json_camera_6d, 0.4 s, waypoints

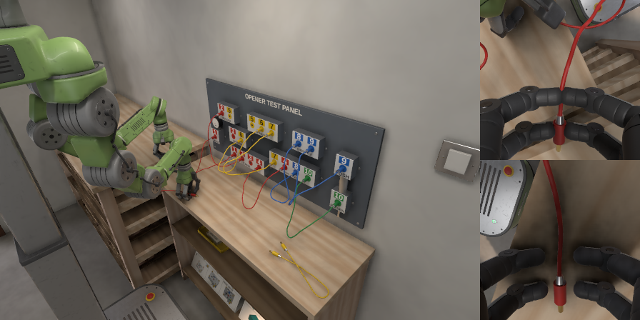R -231 163 1329, 6 86 51, 39 -49 78, 24, tips 18 -20 131, 18 20 131, -18 21 131, -18 -20 131. L -338 -10 1361, 5 86 51, -98 15 -14, 0, tips 19 6 130, 18 -4 130, -18 -11 129, -18 11 129. Base. Camera 805, -6 -86 -51
{"right": {"position": [-0.231, 0.163, 1.329], "rotation": [-0.920, -0.153, 0.361, 0.388, -0.489, 0.782], "gripper": 0.024, "thumb": [0.018, -0.020, 0.131], "index": [0.018, 0.020, 0.131], "middle": [-0.018, 0.021, 0.131], "ring": [-0.018, -0.020, 0.131]}, "left": {"position": [-0.338, -0.010, 1.361], "rotation": [0.195, 0.494, -0.847, -0.979, 0.145, -0.140], "gripper": 0.000, "thumb": [0.019, 0.006, 0.130], "index": [0.018, -0.004, 0.130], "middle": [-0.018, -0.011, 0.129], "ring": [-0.018, 0.011, 0.129]}, "base": [0.000, 0.000, 0.000]}

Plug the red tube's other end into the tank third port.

{"right": {"position": [-0.231, 0.164, 1.329], "rotation": [-0.917, -0.157, 0.367, 0.396, -0.486, 0.779], "gripper": 0.012, "thumb": [0.018, -0.014, 0.131], "index": [0.018, 0.013, 0.131], "middle": [-0.018, 0.014, 0.131], "ring": [-0.018, -0.013, 0.131]}, "left": {"position": [-0.338, -0.010, 1.361], "rotation": [0.195, 0.495, -0.847, -0.979, 0.145, -0.141], "gripper": 0.000, "thumb": [0.019, -0.003, 0.123], "index": [0.018, 0.011, 0.119], "middle": [-0.018, 0.003, 0.121], "ring": [-0.018, -0.003, 0.121]}, "base": [0.000, 0.000, 0.000]}
